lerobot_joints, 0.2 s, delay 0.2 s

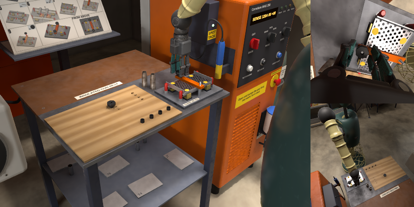R joints 148 13 -11 110 -10 -36 99, 674 -406 85, 0 -1 -100, -95 31 0, 44. Torso joints 575. Camera 124 692 646, 45 -73 -52, -85 -52 -1
{"j1.pos": 148.3, "j2.pos": 13.3, "j3.pos": -11.1, "j4.pos": 110.4, "j5.pos": -9.6, "j6.pos": -35.9, "j7.pos": 99.5, "grip.pos": 40, "t1.pos": 575.3}

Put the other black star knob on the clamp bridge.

{"j1.pos": 149.6, "j2.pos": 13.0, "j3.pos": -11.2, "j4.pos": 110.5, "j5.pos": -9.4, "j6.pos": -37.2, "j7.pos": 99.3, "grip.pos": 40, "t1.pos": 575.4}
